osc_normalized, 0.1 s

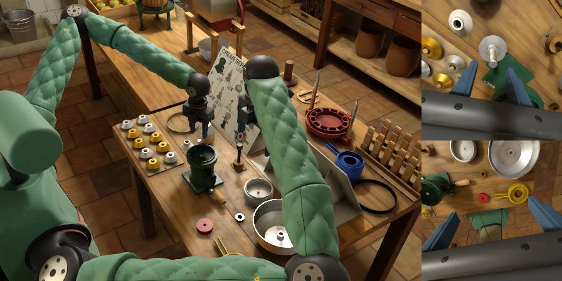R 636 -183 392, 0 0 -100, 0 -100 0, 110. L 681 188 142, 0 1 -100, 40 -92 -1, 44. Base. Camera 67 -828 1112, 42 64 -65, 84 -55 0

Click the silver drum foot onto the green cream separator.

[-0.003, 0.000, 0.002, 0.000, 0.000, 0.000, -1.00, 0.000, 0.000, 0.000, 0.000, 0.000, 0.000, 0.20, 0.000, 0.000, 0.000]
